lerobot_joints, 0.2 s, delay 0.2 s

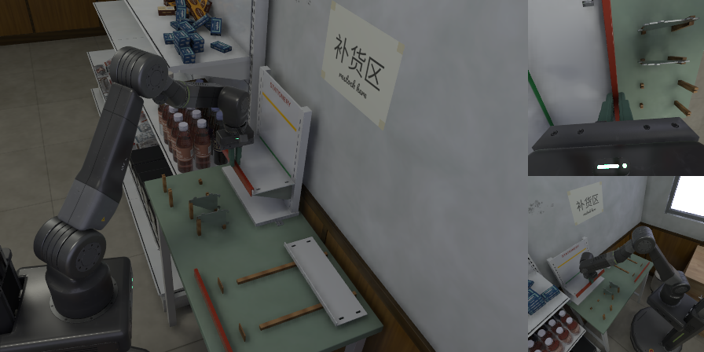R joints -48 47 67 0 65 -55, 505 397 977, 2 1 -100, -97 -22 -2, 9. Torso joints 482. Base. Camera 305 -817 1884, 19 76 -62, 98 -20 6
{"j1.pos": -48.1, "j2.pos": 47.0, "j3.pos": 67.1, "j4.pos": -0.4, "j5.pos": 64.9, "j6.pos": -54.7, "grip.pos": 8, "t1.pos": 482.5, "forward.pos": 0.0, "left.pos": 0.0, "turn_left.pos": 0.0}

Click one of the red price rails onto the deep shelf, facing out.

{"j1.pos": -48.2, "j2.pos": 46.9, "j3.pos": 67.3, "j4.pos": -0.5, "j5.pos": 64.8, "j6.pos": -54.5, "grip.pos": 27, "t1.pos": 481.8, "forward.pos": 0.0, "left.pos": 0.0, "turn_left.pos": 0.0}
